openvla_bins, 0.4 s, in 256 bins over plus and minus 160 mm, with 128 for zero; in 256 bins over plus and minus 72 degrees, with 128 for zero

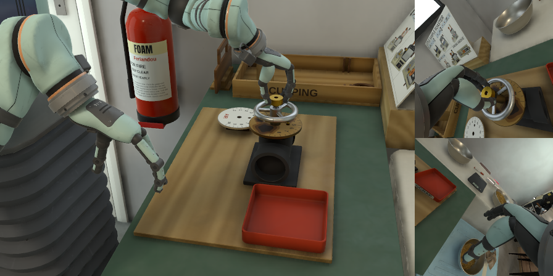R -108 49 640, 4 86 51, 92 16 -35, 81, tips 13 -10 103, 18 89 104, 3 90 105. L 140 -82 949, 5 86 50, -92 23 -30, 24, tips 14 -20 104, 19 -57 106, 3 -57 105. Base. Camera 599, -5 -86 -51

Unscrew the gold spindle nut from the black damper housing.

128 128 128 128 128 128 255 128 128 128 128 128 128 128 128 128 127 128 129 132 193 167 108 127 130 128 127 121 128 128 123 128 128 128 128
